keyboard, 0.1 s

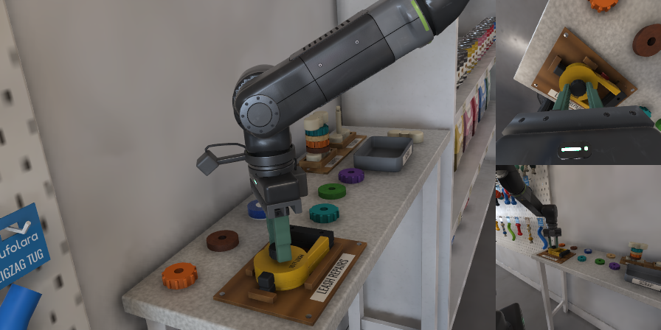R 7 360 645, 1 100 -1, -20 1 98, 30. Base. Camera 416, -4 34 94, 99 11 0

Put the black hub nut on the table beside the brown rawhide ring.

> q12 x30
